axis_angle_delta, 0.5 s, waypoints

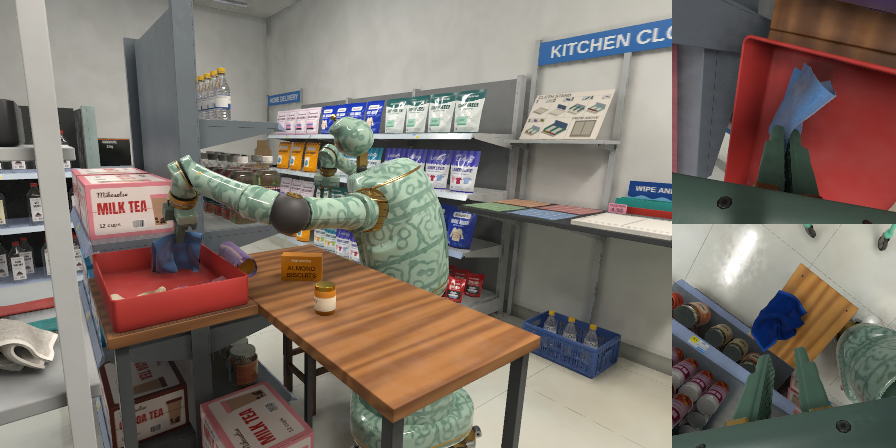R 360 -396 111, 7 -11 -99, -100 -2 -7, 21. L 662 360 110, 34 -37 -86, -58 64 -50, 3. Base. Camera 123 1380 374, 10 -97 -20, -99 -11 2

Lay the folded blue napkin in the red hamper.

right position: 0.0 0.0 0.0
left position: -3.6 4.4 -2.9; rotation: 0.56 0.83 0.03 1.0; gripper: 0.0
base: 0.0 0.0 0.0
